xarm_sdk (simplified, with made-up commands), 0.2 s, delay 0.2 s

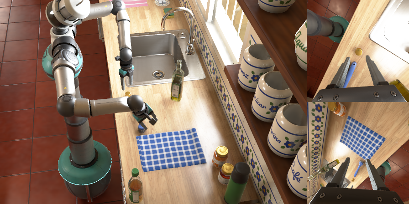R 375 -432 275, 33 25 -91, -83 -37 -41, 50. L 318 27 87, 0 -1 -100, 81 58 -1, 50. Camera 174 -1537 1599, 13 68 -72, 99 -17 2
right.set_servo_cartesian([374.7, -431.8, 274.8, -155.9, 5.2, -63.7])
right.set_gripper_position(534)
left.set_servo_cartesian([317.7, 26.5, 87.3, -179.7, 0.2, 125.7])
left.set_gripper_position(526)

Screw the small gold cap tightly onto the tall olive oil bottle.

right.set_servo_cartesian([426.0, -315.3, 269.4, -140.9, -11.3, -38.9])
left.set_servo_cartesian([317.8, 26.6, 87.6, -179.7, 0.2, 125.7])
